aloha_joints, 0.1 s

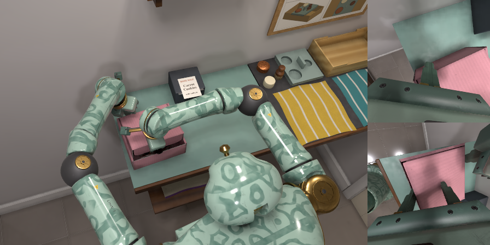R joints 114 1 -92 88 117 -107 35, 524 64 115, 29 -1 -96, 95 -7 29, 60. L joints 115 15 -112 59 137 -76 21, 679 88 72, 14 -24 -96, -63 -77 10, 0. Torso joints 209. Base. Camera 2 253 1145, 44 -27 -86, -44 -90 5
[2.012, 0.268, -1.956, 1.025, 2.389, -1.330, 0.359, 0.00, 1.991, 0.023, -1.610, 1.535, 2.041, -1.862, 0.611, 0.55, 0.209, 0.000, 0.000, 0.000]

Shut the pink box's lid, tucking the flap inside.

[2.011, 0.268, -1.956, 1.023, 2.392, -1.332, 0.358, 0.00, 1.980, 0.023, -1.619, 1.547, 2.017, -1.851, 0.618, 0.54, 0.209, 0.000, 0.000, 0.000]
